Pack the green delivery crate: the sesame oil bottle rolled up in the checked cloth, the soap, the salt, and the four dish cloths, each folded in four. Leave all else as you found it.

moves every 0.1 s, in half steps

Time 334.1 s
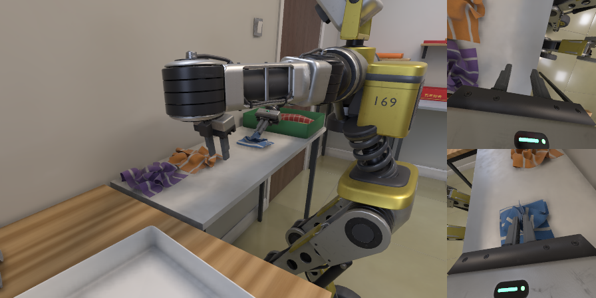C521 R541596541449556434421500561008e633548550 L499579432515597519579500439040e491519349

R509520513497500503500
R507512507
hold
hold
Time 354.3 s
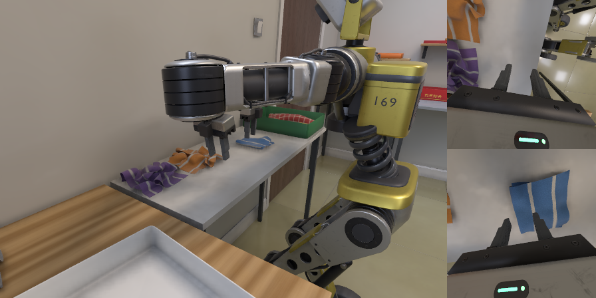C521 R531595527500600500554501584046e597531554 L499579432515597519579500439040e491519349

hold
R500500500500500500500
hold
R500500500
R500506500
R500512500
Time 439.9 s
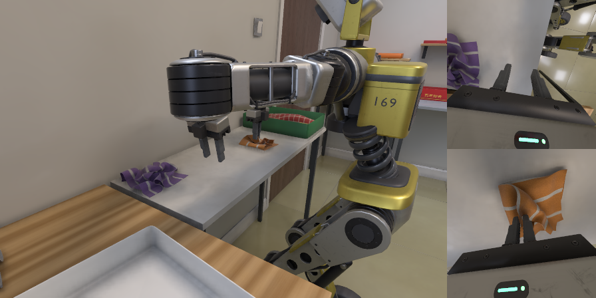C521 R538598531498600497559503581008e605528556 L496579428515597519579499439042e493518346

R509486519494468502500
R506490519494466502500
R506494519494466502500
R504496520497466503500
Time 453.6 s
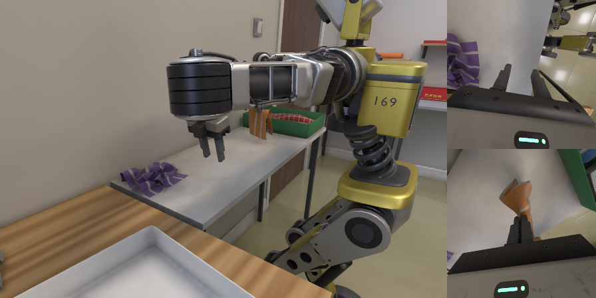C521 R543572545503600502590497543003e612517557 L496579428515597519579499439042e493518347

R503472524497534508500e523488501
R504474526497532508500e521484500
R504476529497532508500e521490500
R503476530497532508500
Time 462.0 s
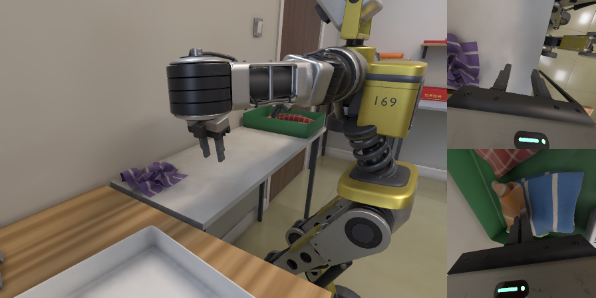C521 R566593603459587529571550450003e648524551 L496579428515597519579499439042e493518347

R504500496504504504500
R509502495505506506500
R510502494507508507500
R512500492506508510500
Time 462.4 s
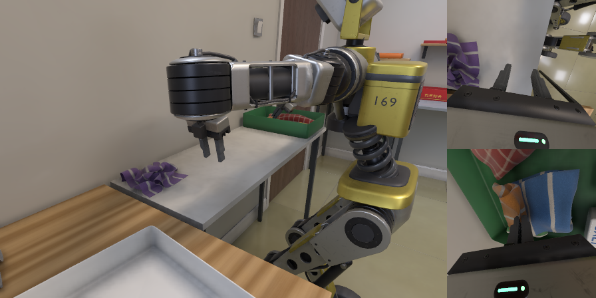C521 R568593602457584534567555449003e651524549 L496579428515597519579499439042e493518347

R512500492508508512500
R509500492505506509500
R505500493505504506500
hold
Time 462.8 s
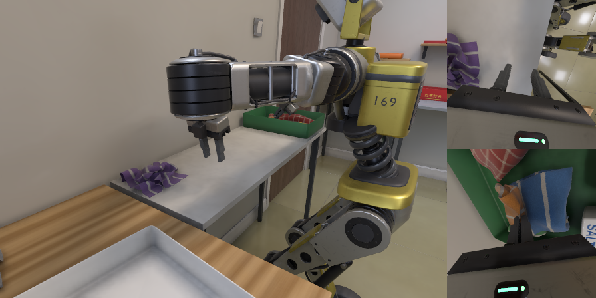C521 R570593600453579540560561449003e655523547 L496579428515597519579499439042e493518347

hold
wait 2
R500500500500502500510
R503500500
R504500496
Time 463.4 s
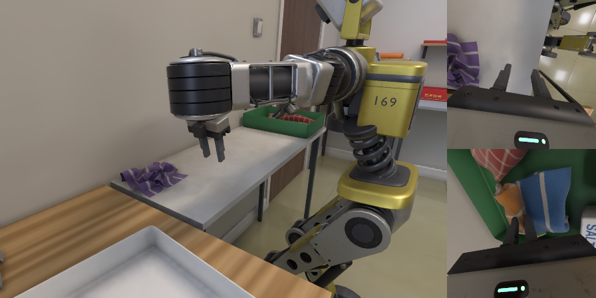C521 R570593600454579540560561449013e655523547 L496579428515597519579499439042e493518347

R506500495499500501508
R509500495
R510500494
R513498491499500499500
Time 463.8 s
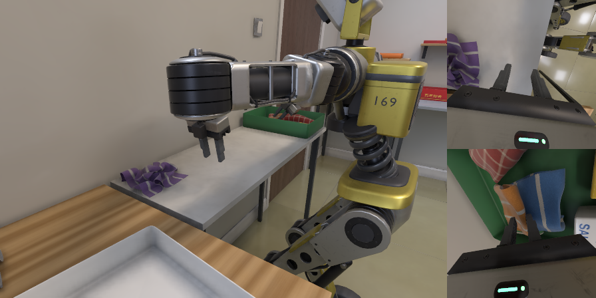C521 R572593599453579540560561448021e657523546 L496579428515597519579499439042e493518347

R515496487497500497503
R515492487496498496500
R515488490496498493500
R512476489494494490500
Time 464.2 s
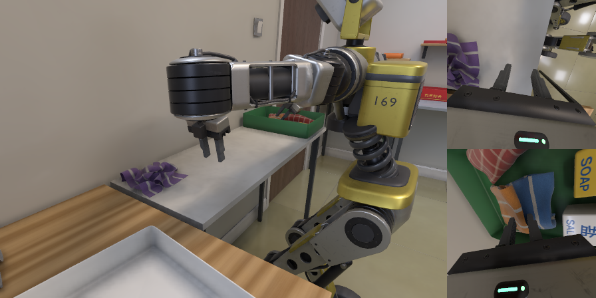C521 R575592596456581538562558447024e659521545 L496579428515597519579499439042e493518347

R511466488491492490500
R508458488489490488500
R503452489490488485504
R495450491488488484500
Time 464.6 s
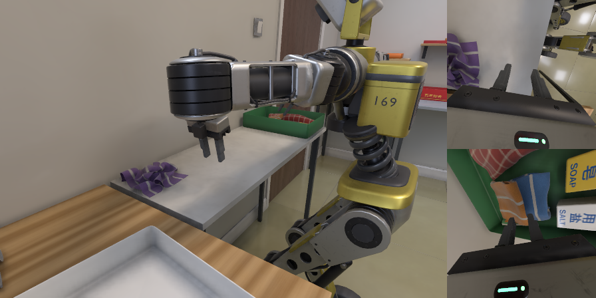C521 R577583594461588529571548448028e660520544 L496579428515597519579499439042e493518347

R488450492487490482500
R479448495487490479500
R473446497487490479500
R472454498490490482500e446492527 Le501500501
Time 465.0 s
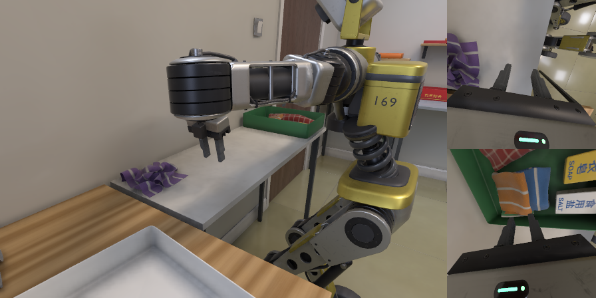C521 R573572593472594517580533450028e652521549 L496579428515597519579499439042e493518347

R477466499491494487503
R489482499
R496494501
R500500500500500500500
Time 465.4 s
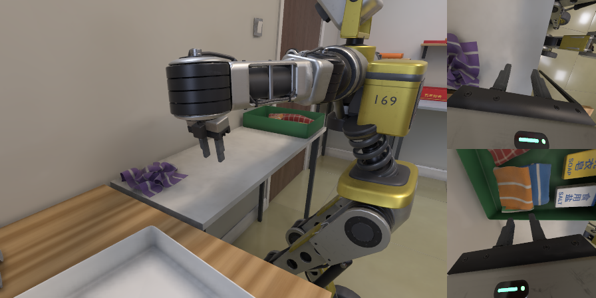C521 R570567592478597513584526451031e646520552 L496579428515597519579499439042e493518347

R500500500
hold
hold
R498500491500492497500
R494498478499484493500
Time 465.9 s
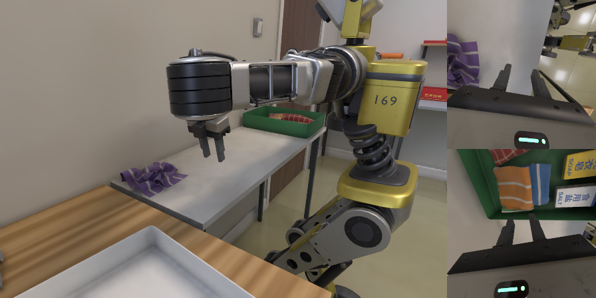C521 R570567592478597512585525453031e646520552 L496579428515597519579499439042e493518347

R488494465498474489500 L497500500
R487494458497468487500 L496500498
R486496451497464487500 L496500498
R486496451498464489500 L496500498
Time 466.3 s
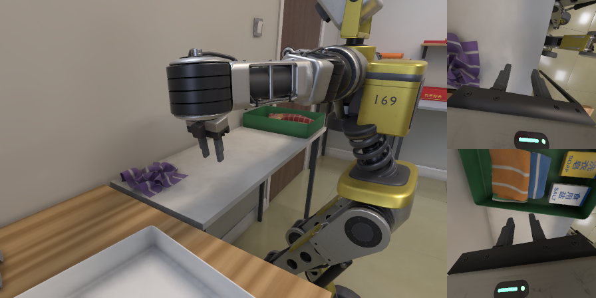C521 R567566583485599506595516473031e642519553 L495579428515597519579499439042e493518346

R484494452498464489500 L494500500
R484496452498466489500 L493500498
R483498451498466489500 L493500498
R482498452499466490500 L493500498
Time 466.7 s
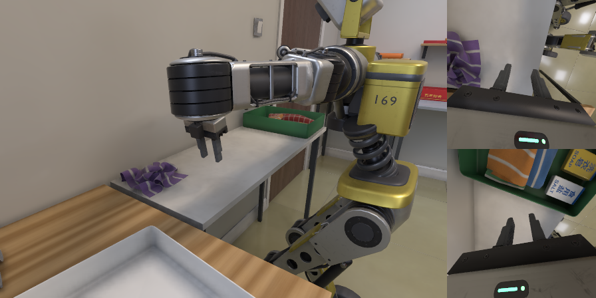C521 R564565573492600502600508498031e638519555 L494579428515597519579499439042e494518346

R480498454500466492500e476492506 L490500498501500501500e500502500
R482498452499468493500 L490500498
R480498451499468493500 L490500498
R479500452500470494500 L490500498
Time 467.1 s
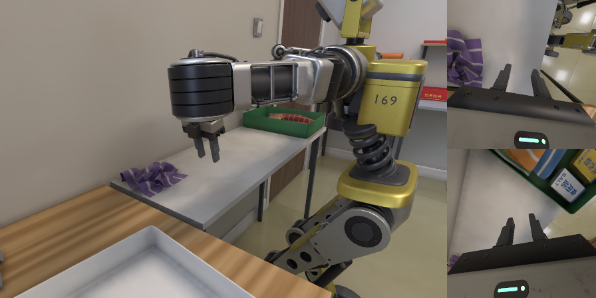C521 R559564563497600501597502523031e632518556 L492579428515597519579500439042e494518346

R476500452499470496500 L490500498
R476500452500470497500 L490500498
R476500452499468499500 L489500497
R474500453500468500497 L489500497
